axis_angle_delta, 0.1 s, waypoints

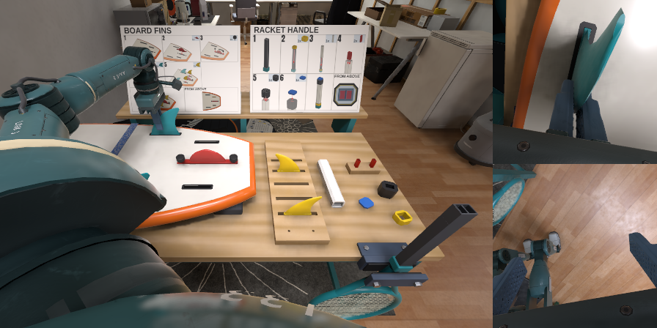R 424 -415 327, 0 0 -100, 0 -100 0, 110. L 392 669 106, 0 0 -100, -78 -63 0, 5. Base. Head 39 43. Camera 94 53 506, 57 46 -68, 63 -78 0

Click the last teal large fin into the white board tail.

right position: 0.0 -0.1 0.0; rotation: 0.97 -0.23 -0.02 0.1
left position: 0.1 -0.1 0.4; rotation: 0.14 0.95 -0.27 0.3; gripper: 0.0
base: 0.0 0.0 0.0
head: -0.5 -0.1
